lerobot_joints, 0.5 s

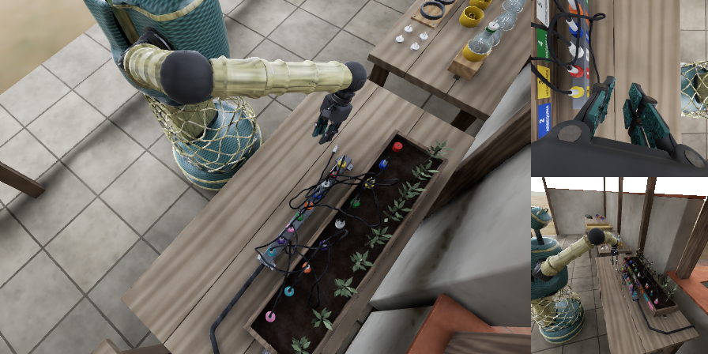R joints 128 15 51 99 -60 -84 -6, 707 -47 141, -6 -37 -93, -94 34 -7, 26. Torso joints 511. Camera 931 -605 1100, -28 30 -91, 81 59 -5
{"j1.pos": 128.3, "j2.pos": 15.2, "j3.pos": 50.7, "j4.pos": 98.7, "j5.pos": -60.1, "j6.pos": -83.6, "j7.pos": -6.3, "grip.pos": 23, "t1.pos": 511.1}

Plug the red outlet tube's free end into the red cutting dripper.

{"j1.pos": 123.6, "j2.pos": 23.0, "j3.pos": 58.9, "j4.pos": 98.6, "j5.pos": -60.6, "j6.pos": -72.4, "j7.pos": -22.1, "grip.pos": 23, "t1.pos": 510.7}
